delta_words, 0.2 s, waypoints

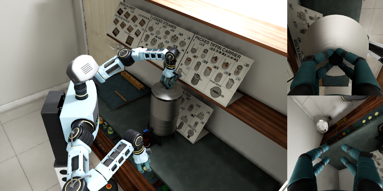R 54 984 673, 29 96 2, -7 0 100, 30, tips 19 -23 131, 19 23 131, -19 23 131, -19 -23 131. L 194 844 1181, 0 100 1, -77 0 -64, 3, tips 21 9 128, 19 -11 129, -19 -11 130, -19 15 130. Base. Camera 1317, 3 62 78, 100 -5 0

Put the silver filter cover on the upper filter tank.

R right 0 close 1t499499500i500501500m500500500r500500500 L down 2 close 3t498490495i500518490m500520490r500478489 B500500500
